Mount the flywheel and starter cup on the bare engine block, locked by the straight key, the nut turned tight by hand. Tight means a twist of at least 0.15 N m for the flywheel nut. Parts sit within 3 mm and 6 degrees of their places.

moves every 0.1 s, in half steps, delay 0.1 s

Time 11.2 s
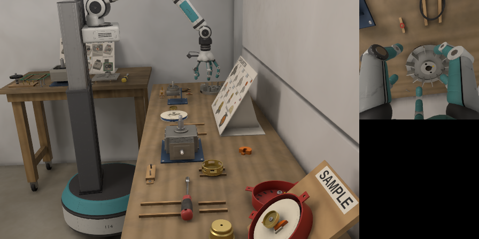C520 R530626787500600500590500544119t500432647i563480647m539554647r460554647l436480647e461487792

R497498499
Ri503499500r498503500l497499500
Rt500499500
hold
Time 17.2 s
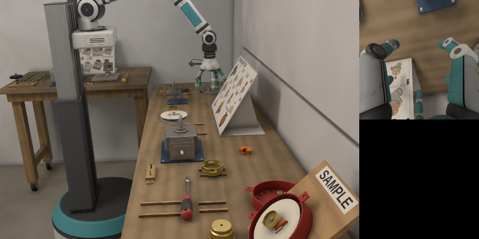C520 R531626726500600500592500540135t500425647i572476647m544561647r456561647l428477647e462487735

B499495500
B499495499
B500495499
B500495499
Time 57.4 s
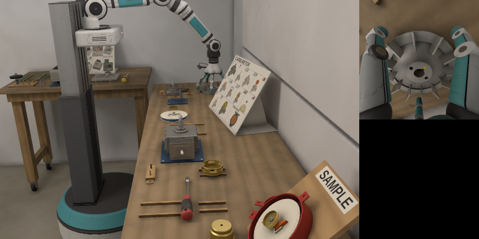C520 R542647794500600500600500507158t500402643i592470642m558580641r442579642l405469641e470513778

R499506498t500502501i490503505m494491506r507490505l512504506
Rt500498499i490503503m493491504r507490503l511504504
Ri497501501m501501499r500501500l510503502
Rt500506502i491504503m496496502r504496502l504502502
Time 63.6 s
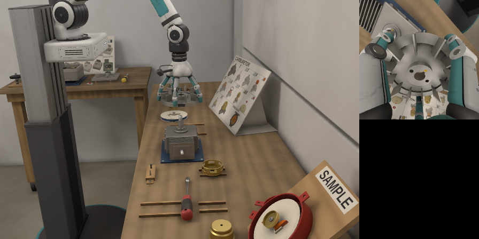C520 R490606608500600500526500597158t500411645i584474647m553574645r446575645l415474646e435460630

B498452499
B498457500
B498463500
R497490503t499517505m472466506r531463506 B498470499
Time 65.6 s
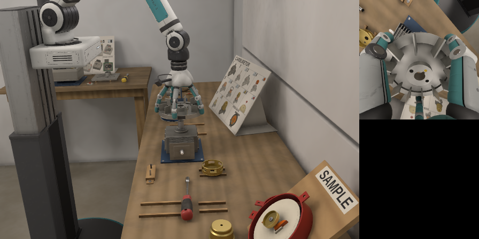C520 R490609585500600500525500597158t500411645i584474647m553574645r447575645l415474646e436461605

hold
Rt499515504
Rt499515504r533462506
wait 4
R498502501
R496512502
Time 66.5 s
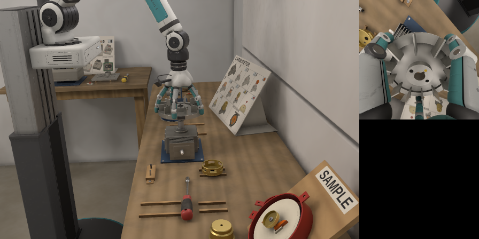C520 R490609585500600500525500597158t500411644i584474647m553574645r447575645l415474646e436462605

R495522502499502498500
R496528502
R496524502
R498514501t499514505i459520504m471466506r533461506l537517506
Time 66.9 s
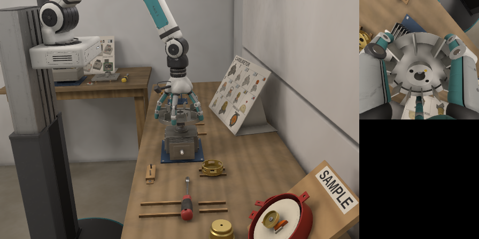C520 R490616586500600500526500597158t500411644i584474647m553574645r447575645l415474646e440466603

R496504502
R492498501
R493496499
R498494496
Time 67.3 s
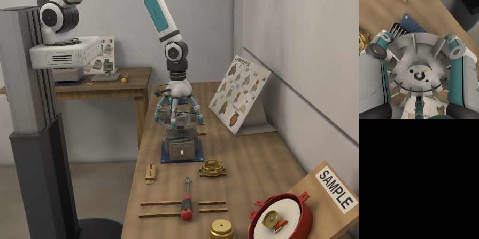C520 R489618586501600500526500597158t500410645i584475647m553574645r447575645l414475646e440467603

R501492497
R503492501
R502492504t499514504m471465506
R500492504
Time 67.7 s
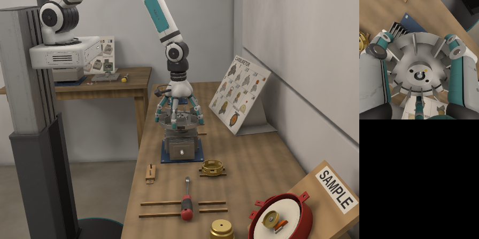C520 R490618586500600500526500597158t500410645i584475647m553574645r447575645l414475646e441467603

R496492502
R494494501
R496498500500500500500
R499504498
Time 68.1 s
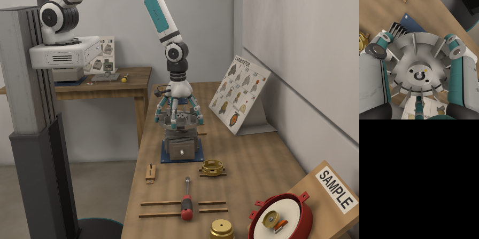C520 R489619586500600500526500597158t500411644i584475647m553574645r447575645l414475646e441468603

R499510498
R497512499
R496510502
R498504501t499513504m470465506r534461506
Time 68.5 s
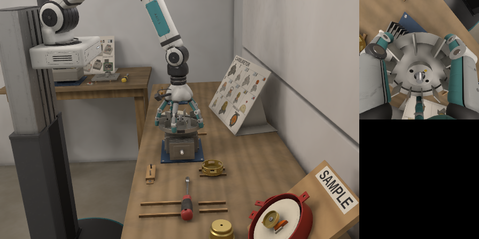C520 R489623586500600500526500597158t500411644i584475647m553574645r447575645l414475646e443470602

R498498501
R497494499
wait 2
R498500501t499506503i480510505m485483506r517480507l518509505
Rt500501500i500500501m500500501r500500501l500500501
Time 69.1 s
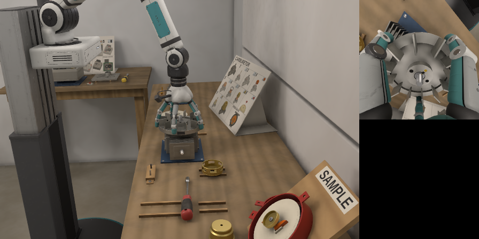C520 R490623586500600500526500597158t500409644i585474646m553575645r446575645l414474646e443471602

Rt500499500i501500500m500501500r500501500l499500500
hold
Rm500499500r500499499l501500500
Rt500500501i500500501m500499500r500500499l499500500
Rt500496499i504499498m502503498r498503497l496498498
R497500499t500492496i508496495m504505496r495507494l493496495
Rt500489494i509495493m506507494r492511490l492495494
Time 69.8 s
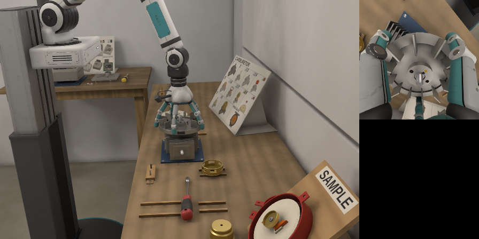C520 R489624586500600500526500597158t500405643i588473645m556578644r444578642l410473645e444471602

Rt500489493i510495492m506507493r492511491l491495493
Rt500492494i510496493m506507493r493509493l491496493
Ri507497495
Rm502503498r499501500
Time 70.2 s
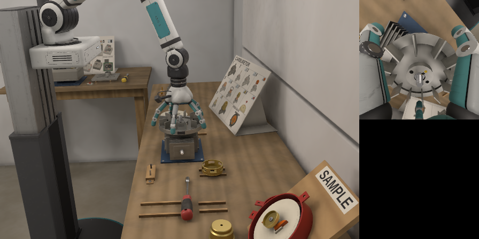C520 R489624586500600500526500597158t500393635i600468637m562586636r435590633l400468637e444471602

Rm500501499r501499500
Ri501500499r502497502
hold
Rr501498502
Rr501498501
hold
R498492501t500503503i496501503m498497503r501498502l504501503
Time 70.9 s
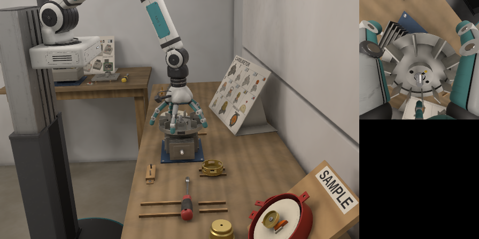C520 R489624586500600500526500597158t500392634i603467635m563587635r437587635l397467635e444471602

R498482501t500506506i493502506m496494506r503496504l508502506
R497466499t500509507i490503507m494492507r505493506l510503507
R497448499t500511507i489504508m494491508r506491507l511504508
R493438490t500511506i488504507m493490507r507491507l511504507
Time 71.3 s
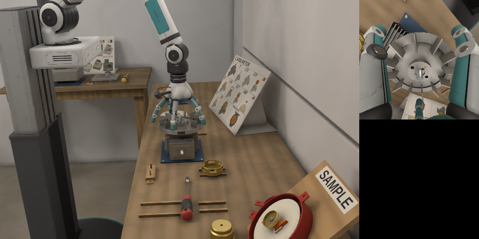C520 R489615586501600500526500597158t500403643i592470643m557579642r442580641l408470643e440466603

R484442474500504500500t500512505i488504505m493490505r507490506l511504505
R472456449500510500500i488504503m493490503r507491505l512504503
R461474423500516500500t500506501i490503501m494492501r506492502l511503501
R453490407500526500500t500504500i491503500m494492500r505493501l510503500
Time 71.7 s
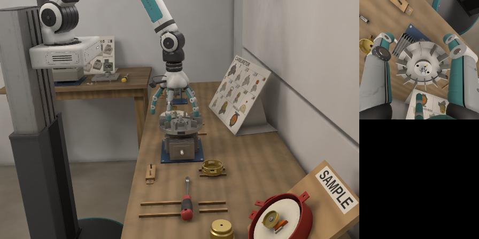C520 R484607575501600500532500595156t500413647i579474647m549568647r449570646l421474647e432460600

R451504401501532502500t500504500i491503500m494492500r506492500l509503500
R451516401500536500500t500505500i491503500m494491500r506492500l510503500
R450524404498540501500t500508500i490503500m494491500r506491500l510503500
R452532408498540501500t500509500i489504500m494491500r506491500l510504500
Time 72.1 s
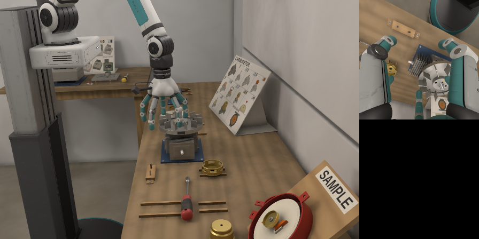C520 R474610553500600500557500582135t500420647i568478647m542558647r456560647l433478647e428463587

R453542411500538500500t500510500i489504500m493491500r507491500l510504500
R456554417500536500500t500510500i489504500m493491500r507491500l511504500
R462564425498530501500t500510500i489503500m493491500r507491500l511503500
R470568443498520501500t500509500i489503500m493490500r507491500l511503500
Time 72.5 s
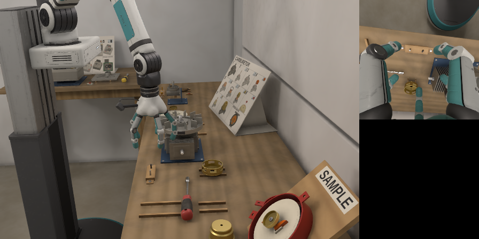C520 R464624533500600500578500563106t500434647i553483647m533546647r465548647l447483647e427473574

R480566465498512501500t500509500i489504500m493490500r507490500l511503500
R489554485497506499500t500510500i489504500m493490500r507490500l511504500
R497534497t500509500i489504500m493490500r507490500l511504500
R496516502t500510500i488504500m493490500r507490500l511504500
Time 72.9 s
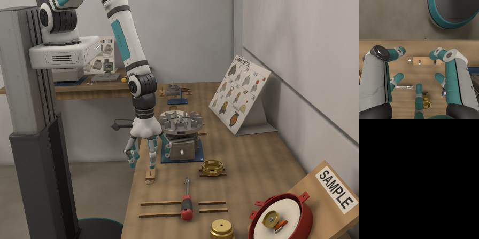C520 R462635529500600500580500559082t500444647i542486647m526536647r472538647l458486647e428483567

R496506502t500510500i488504500m493490500r507490500l512504500
Rt500511500i488504500m493491500r507490500l512504500
Rt500511500i489503500m493491500r507490500l511503500
Rt500511500i494502500m497496500r506491500l506502500
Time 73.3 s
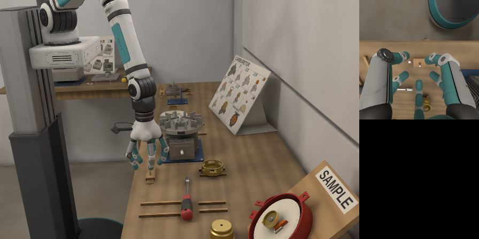C520 R462636529500600500580500560055t500457647i529491647m518525647r480527647l471491647e428484567

Rt500511500i496501500m497496500r503496500l504501500
Rt500511500r503497500
Rt500506500i498501499r501498499l502501499
Rt500506497i490503495m494491495r507491495l510503495
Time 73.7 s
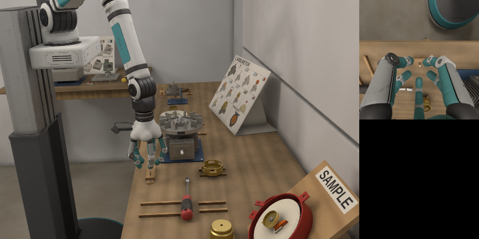C520 R462636529500600500580500560039t500470647i525492647m515521647r484521646l475492647e428484567

Rt500501500i499500500m500499500r501499500l501500500
Rt500502500i501500500m500501500l499500500
Rt500506498i494502497m496495497r503495497l506502497
Rt500514493i483506490m489485490r511485490l517506490
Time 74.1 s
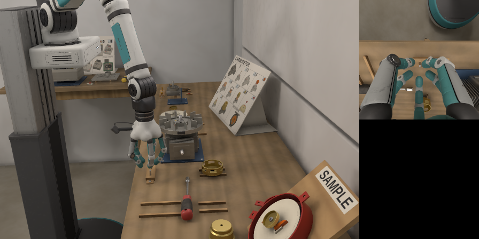C520 R462636529500600500580500560032t500473646i522493645m513519645r486519646l478493645e428484567

Rt500501501i503499501m502503501r498502501l497499501
R499498503t500499502i502499502m501502502r499502502l498499502
R500496504t500493504i512496506m508510506r493510506l488496506
hold
